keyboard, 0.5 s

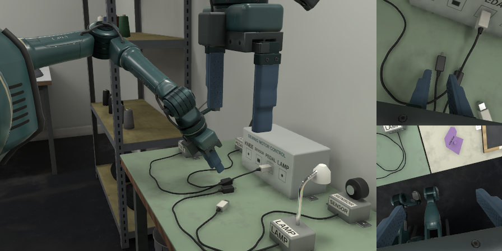R 58 106 433, 0 100 0, 36 0 -93, 110. L 72 368 878, 44 86 24, 47 0 -88, 25. Base. Camera 430, 0 28 96, 100 0 0

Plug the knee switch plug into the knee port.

L> d23 f40 w11 q1 l1
